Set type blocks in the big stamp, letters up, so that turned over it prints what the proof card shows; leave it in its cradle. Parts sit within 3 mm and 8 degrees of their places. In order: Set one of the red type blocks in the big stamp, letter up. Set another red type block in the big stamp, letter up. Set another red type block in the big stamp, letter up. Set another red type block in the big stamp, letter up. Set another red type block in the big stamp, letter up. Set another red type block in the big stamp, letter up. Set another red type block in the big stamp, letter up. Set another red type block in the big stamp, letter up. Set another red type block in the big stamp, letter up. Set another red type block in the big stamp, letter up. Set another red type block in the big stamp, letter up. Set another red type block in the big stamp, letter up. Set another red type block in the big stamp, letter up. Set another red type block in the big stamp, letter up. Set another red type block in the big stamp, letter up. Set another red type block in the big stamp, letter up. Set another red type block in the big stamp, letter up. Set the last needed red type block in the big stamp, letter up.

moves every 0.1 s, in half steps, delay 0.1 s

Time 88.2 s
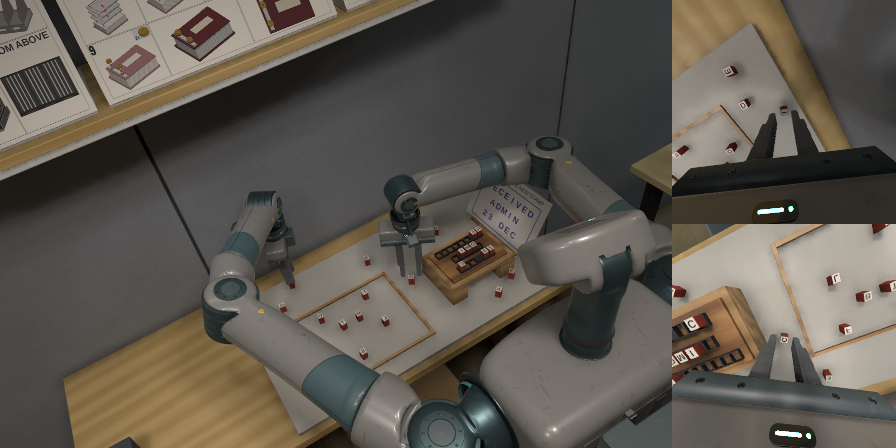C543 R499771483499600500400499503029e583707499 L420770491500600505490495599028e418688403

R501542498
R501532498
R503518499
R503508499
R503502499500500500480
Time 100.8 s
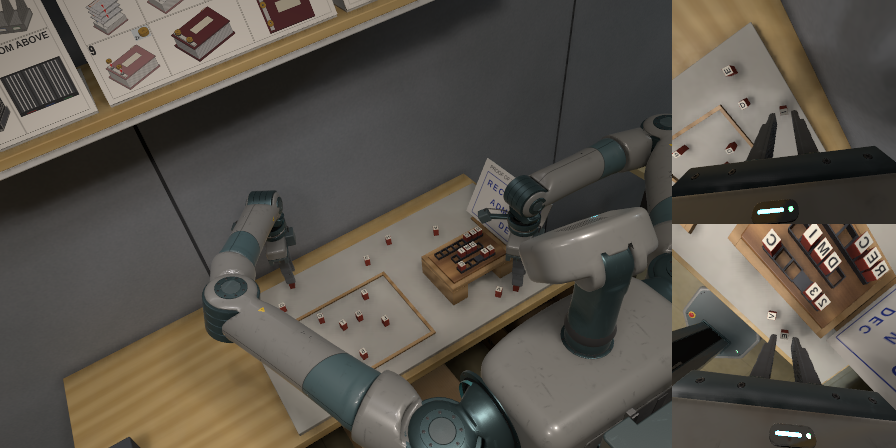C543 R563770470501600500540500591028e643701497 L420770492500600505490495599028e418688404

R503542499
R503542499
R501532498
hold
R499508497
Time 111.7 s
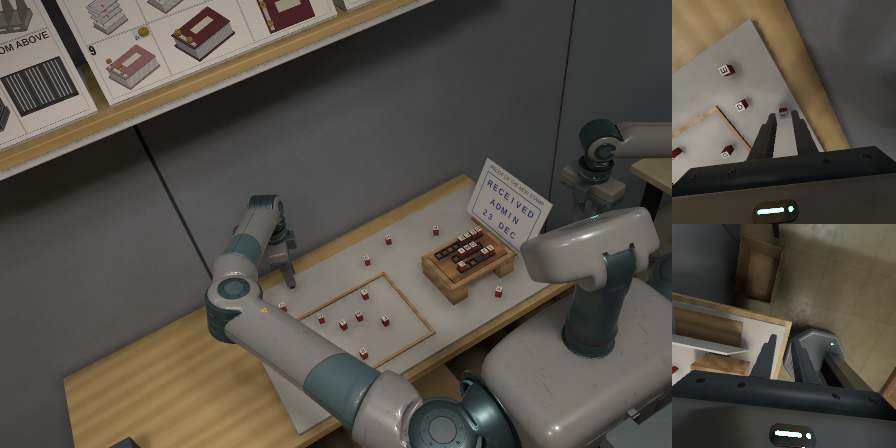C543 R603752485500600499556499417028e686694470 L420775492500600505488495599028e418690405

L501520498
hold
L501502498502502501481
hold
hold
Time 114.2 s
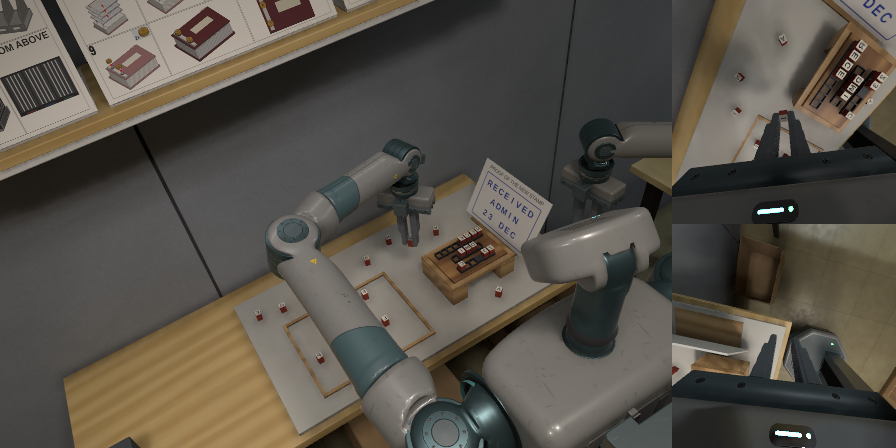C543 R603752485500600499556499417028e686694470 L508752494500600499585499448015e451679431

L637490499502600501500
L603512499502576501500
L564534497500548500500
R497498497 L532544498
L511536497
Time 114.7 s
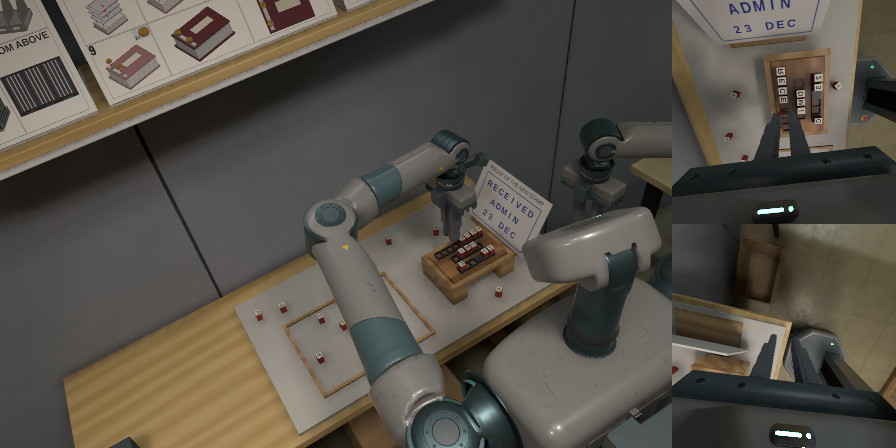C543 R603752485500600499556499417028e686694470 L528754494499600499550500413015e464682438

L501524496
hold
L499504497503500499500
hold
hold
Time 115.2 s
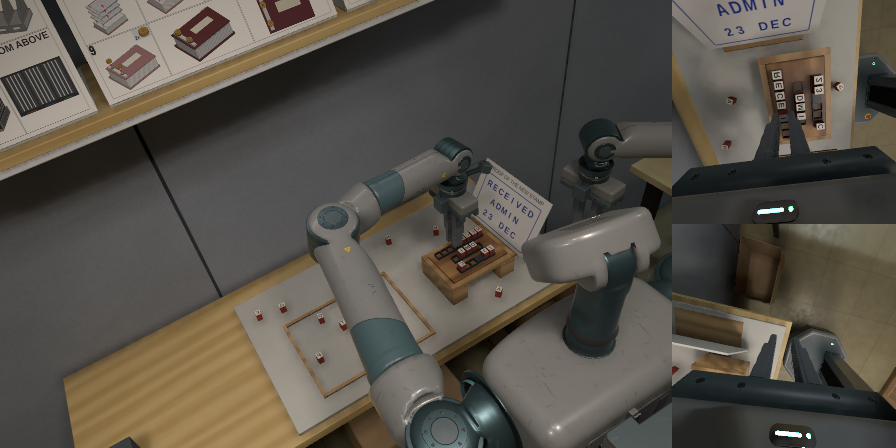C543 R603752485500600499556499417028e686694470 L529757494500600500548500412015e464684438

L499498497500500500500
hold
hold
hold
L503500499500502500500
L504502501
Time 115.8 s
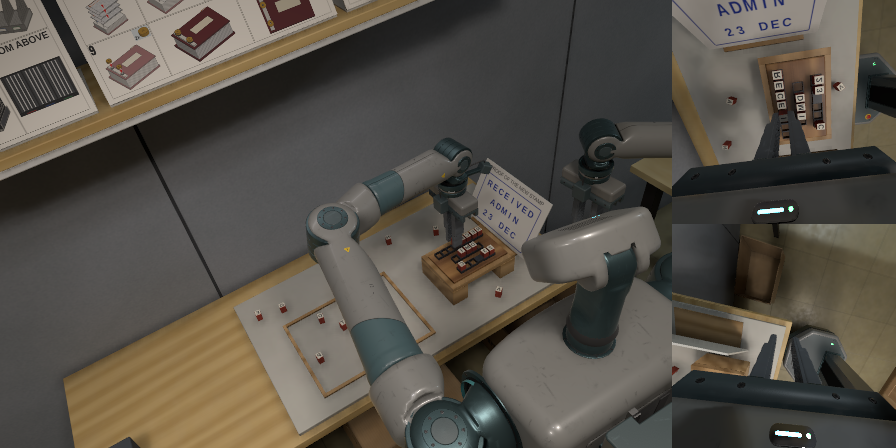C543 R603752485500600499556499417028e686694470 L528757494500600500548500412015e464684438

L504506501
L501508498
L499510497
L499510497
L499512497
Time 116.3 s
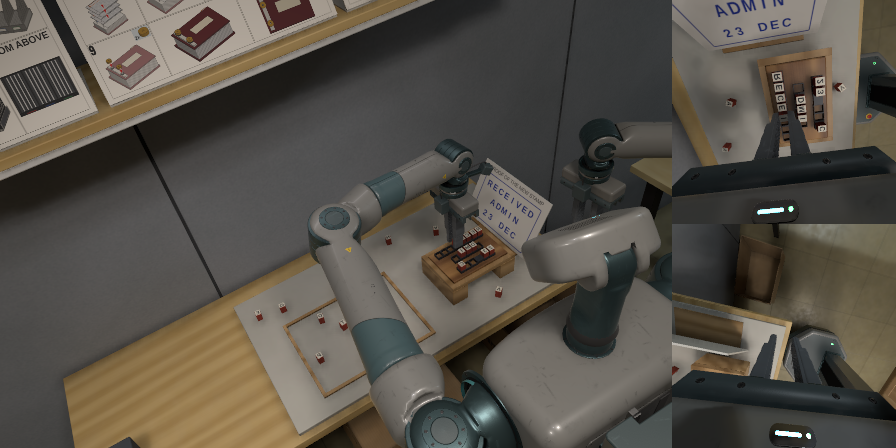C543 R603752485500600499556499417028e686694470 L529759494500600500548500412015e465685439

L501512498
hold
hold
hold
L499502497500502500514
L499502497500502500507
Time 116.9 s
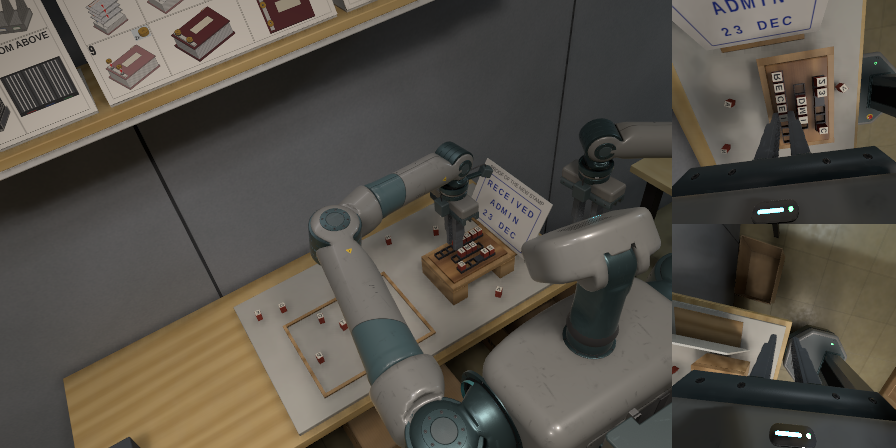C543 R603752485500600499556499417028e686694470 L529760494500600500548500412015e465686439

hold
hold
L499496496
hold
L499488496
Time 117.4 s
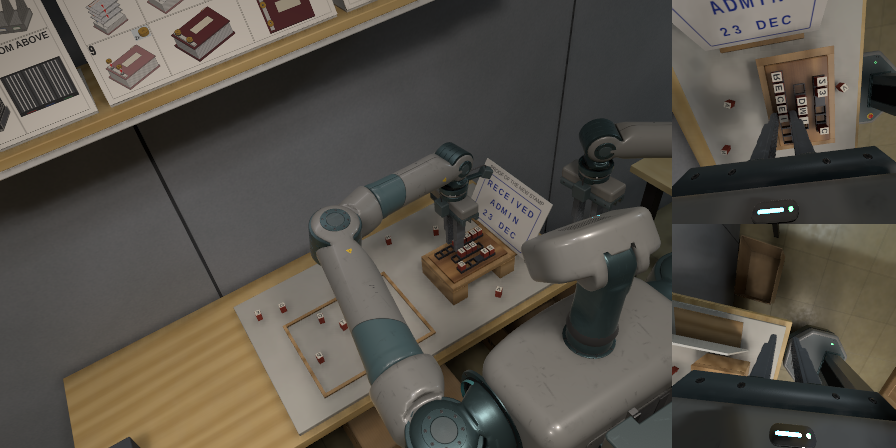C543 R603752485500600499556499417028e686694470 L529761494500600500547500412022e465686439

L499474497
L501464496500496500500e503476497
L505462491500488500500
L511468478500470500500
L522474463500442500500
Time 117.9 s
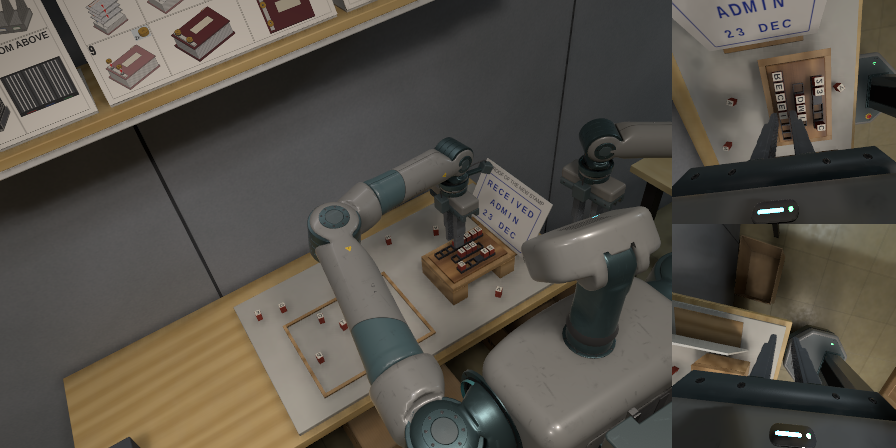C543 R603752485500600499556499417028e686694470 L529756494500600500550500413022e465682438

L531482447500416500500
L537490436500394500500
L541496429500384500500
L544498426500378500500
L546502426500376500503
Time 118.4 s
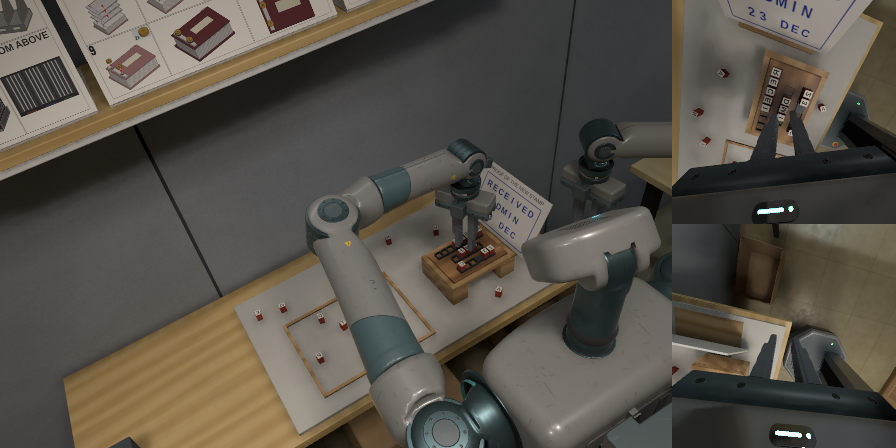C543 R603752485500600499556499417028e686694470 L536754483500600500591500458022e465676437

L545510428500374500500
L546522433500370500500e527472502
L547536443500370500500
L546548454500370500503
L544558461501374498500
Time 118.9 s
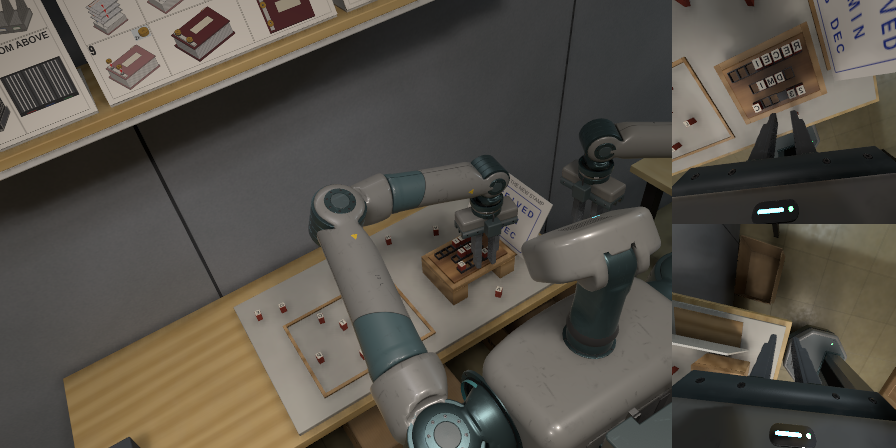C543 R603752485500600499556499417028e686694470 L545758471499600500591501542028e470671438

L539560468501388498500
L529556475501412498500
L521544481498440499500
L510528488
L504514493500484500500
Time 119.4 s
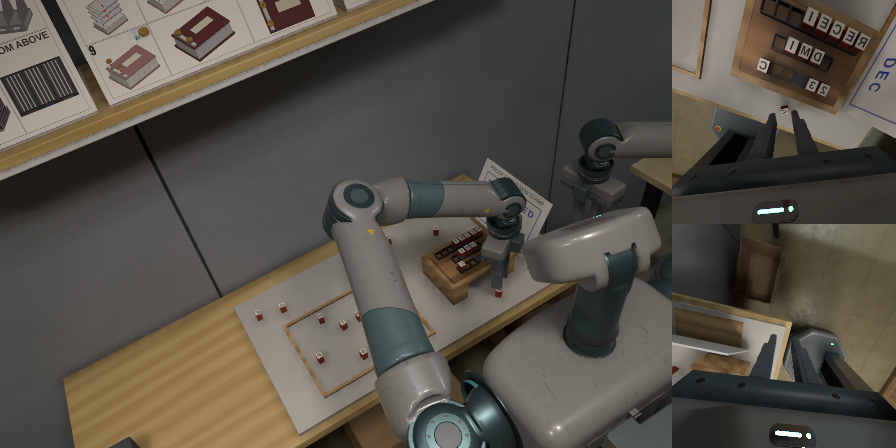C543 R603752485500600499556499417028e685694470 L552768466500600500550500587028e476672440

L501506496
hold
hold
hold
L500514500
L499528504
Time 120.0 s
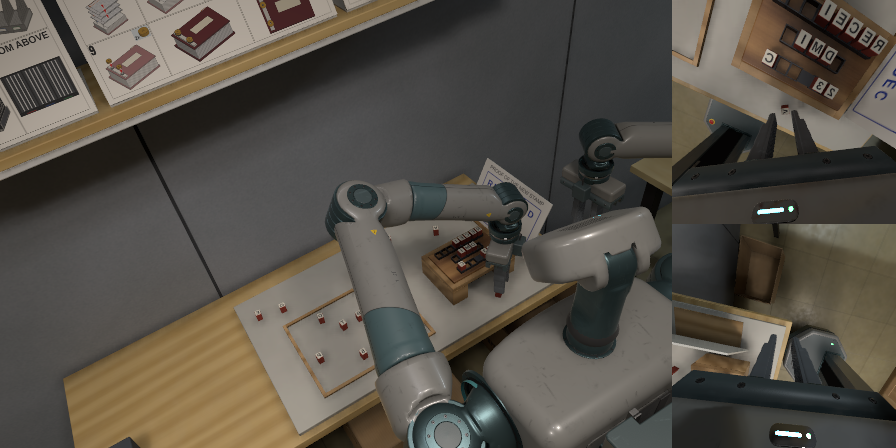C543 R603752485500600499556499417028e685694470 L552770466500600500544500590028e477673440

L499540504
L499540502
L498532499
L499520497
hold
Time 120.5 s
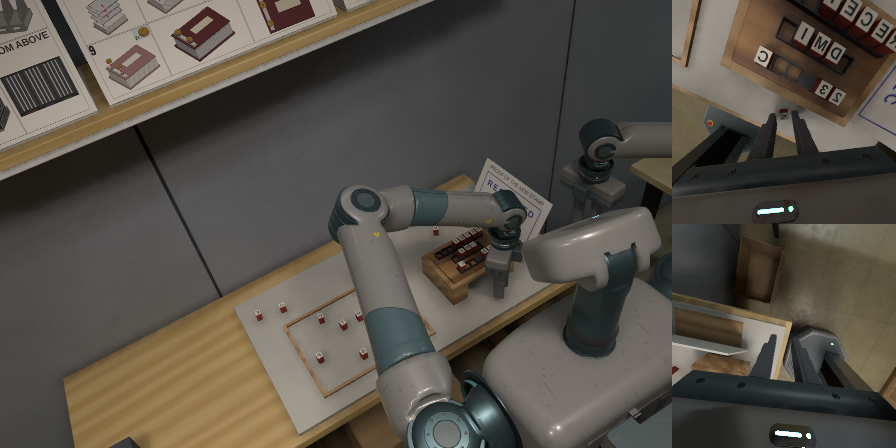C543 R603752485500600499556499417028e685694470 L552777467500600500544500590028e477678441

L501502498500500500481
hold
hold
hold
L499496497
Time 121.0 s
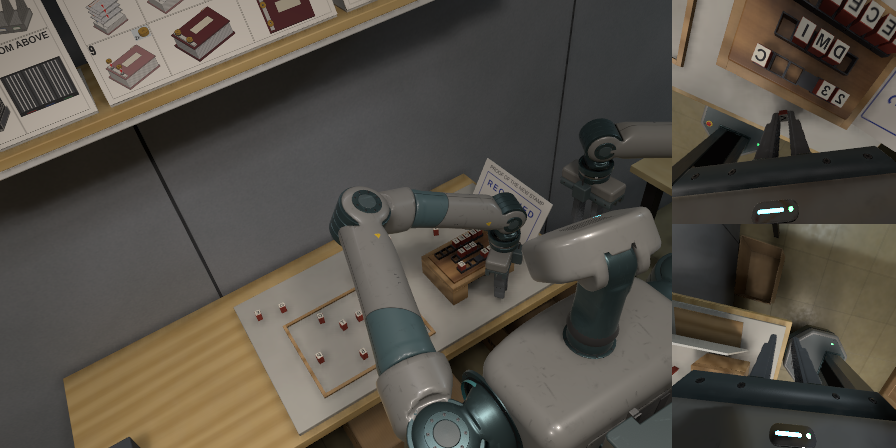C543 R603752485500600499556499417028e686694470 L552778467500600500544501590015e478678442

L499484497500502500500
L497466497500506500500
L487442500500526500500
L478424504500548500500
L464414508500578500500
L455414511500602500500
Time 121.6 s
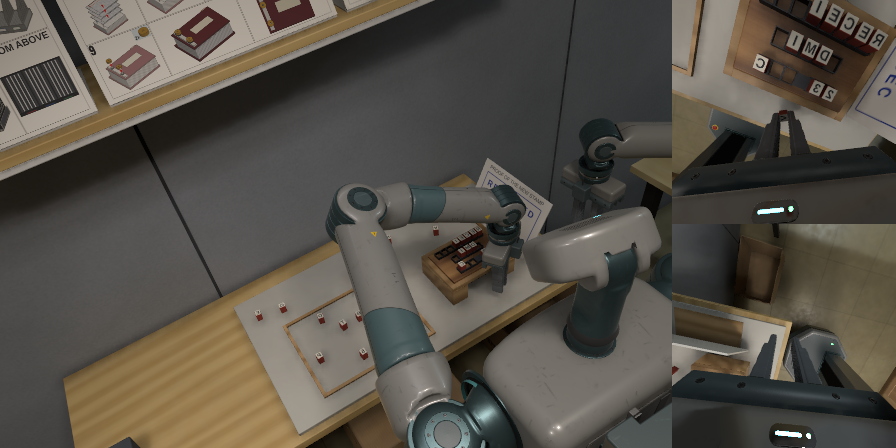C543 R603752485500600499556499417028e685694470 L550769467500600500558500582015e474673439

L448418513500618500500
L446424519500626500500
L444436531500628500500
L442450545500628500500
L442466557500628500500
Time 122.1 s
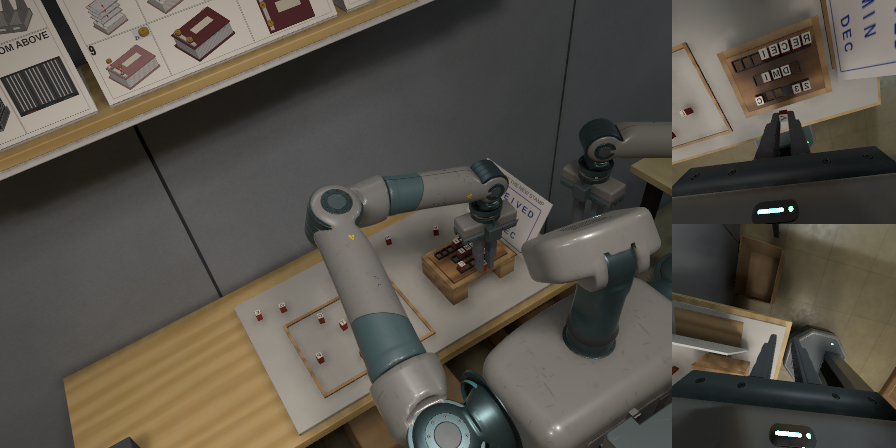C543 R603752485500600499556499417028e686694470 L540754472500600500599500515015e464672436

L444478566500626500500
L444486571500624500500
L446490573502622501500e494528505
L450500566502610501500e498526506
L455514555502594501500
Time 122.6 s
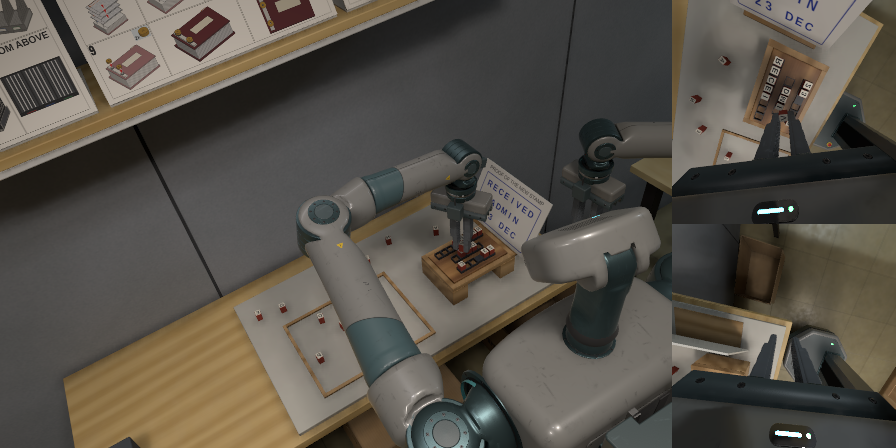C543 R603752485500600499556499417028e686694470 L530751485500600499577500436015e461677436

L470528537502566501500
L483538520502540501500
L491532508
L497522501
hold
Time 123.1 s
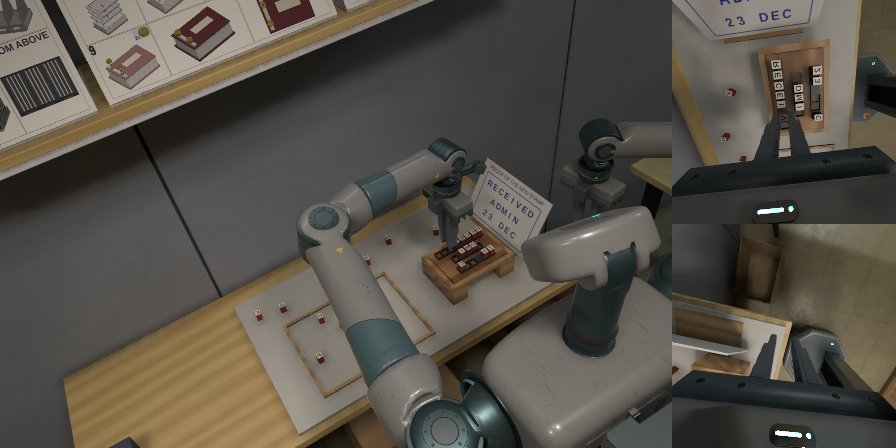C543 R603752485500600499556499417028e686694470 L525756492500600500549500413015e460682436

L499502497
hold
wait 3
L501500498
L501502498
L503504499
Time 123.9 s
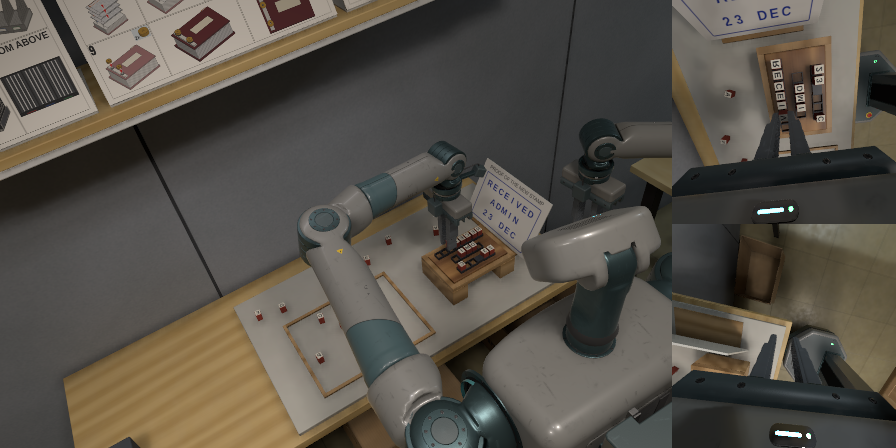C543 R603752485500600499556499417028e686694470 L525757492500600500549500413015e460683436

L501506498
L501510498
L499512497
L499512497
L499510497
